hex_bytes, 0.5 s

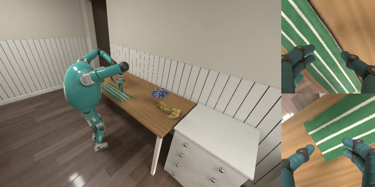R -208 736 1274, 1 100 -1, -33 1 95, 54, tips 0 -35 146, 12 35 147, -12 35 146. L -331 731 1542, 0 100 -1, 99 0 15, 49, tips 0 33 145, 12 -33 147, -12 -33 146. Base. Camera 1666, 2 52 85, 100 -5 0

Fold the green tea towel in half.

8957228547F77F98359738008118018007F28048007F18014C4A398077F17FF91DA078007F27F3800800800800819800800800800
